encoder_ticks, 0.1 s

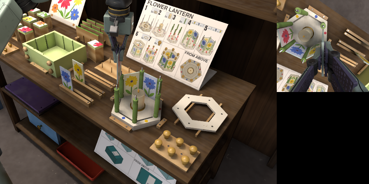R joints -14 105 71 107 70 103 76, 559 -298 245, 0 0 -100, -12 99 0, 3. Torso joints 618. Camera -140 -526 701, 75 17 -64, 25 -97 4
1887,3241,2861,3260,2845,3219,2915,3,618

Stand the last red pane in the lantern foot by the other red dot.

1884,3241,2865,3263,2844,3212,2919,0,618
